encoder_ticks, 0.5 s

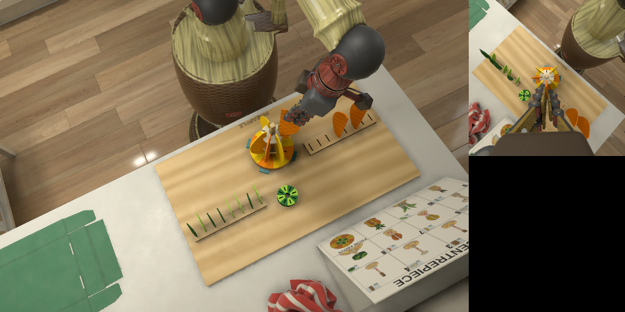R joints -27 -4 21 97 -10 80 145, 431 150 280, -12 -25 -96, -90 43 0, 2. Torso joints 137. Camera 780 29 1028, -34 -4 -94, 12 99 -8
1746,1999,2282,3152,1938,2953,3698,2,137

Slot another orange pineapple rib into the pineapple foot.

1747,2012,2329,3189,1933,2856,3715,0,137
